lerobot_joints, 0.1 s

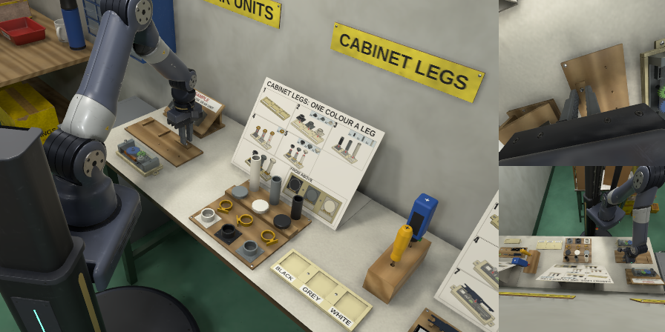R joints 21 46 92 0 43 107, 474 -157 40, -1 0 -100, -79 61 1, 16. Torso joints 502. Base. Camera -692 -472 877, 78 7 -62, 12 -99 4
{"j1.pos": 20.6, "j2.pos": 45.8, "j3.pos": 91.9, "j4.pos": -0.3, "j5.pos": 42.7, "j6.pos": 107.2, "grip.pos": 14, "t1.pos": 501.7, "forward.pos": 0.0, "left.pos": 0.0, "turn_left.pos": 0.0}

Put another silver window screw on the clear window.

{"j1.pos": 20.7, "j2.pos": 46.6, "j3.pos": 92.0, "j4.pos": -0.3, "j5.pos": 41.9, "j6.pos": 107.1, "grip.pos": 14, "t1.pos": 501.7, "forward.pos": 0.0, "left.pos": 0.0, "turn_left.pos": 0.0}
